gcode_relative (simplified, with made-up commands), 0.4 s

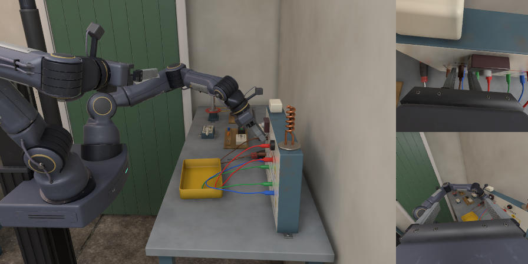R 329 -204 486, 32 94 -13, 94 -33 -12, 110. L 679 143 166, 58 -1 -82, -1 -100 0, 28. Base. Camera 574 -1003 625, -11 93 -36, 99 9 -5

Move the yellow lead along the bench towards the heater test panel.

T2 G91 G1 X-0.8 Y0.9 Z0.3
M100 (base) -0.4 0.0 0.0
